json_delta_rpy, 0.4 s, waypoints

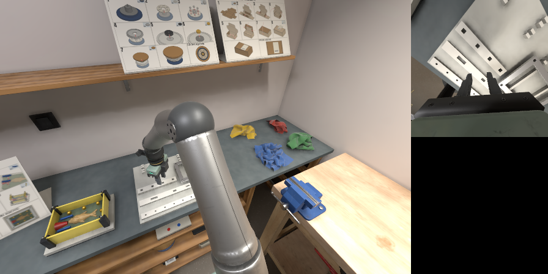R 562 100 969, 0 0 -100, 78 -63 0, 34. Base. Camera 12 114 1604, 73 -33 -60, -41 -91 0

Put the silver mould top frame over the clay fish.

{"arm": {"position": {"x": 4.8, "y": -147.8, "z": -25.2}, "rotation": {"roll": -0.2, "pitch": 0.2, "yaw": 28.9}}, "base": {"forward": 0.0, "left": 0.1, "turn_left": 0.0}}
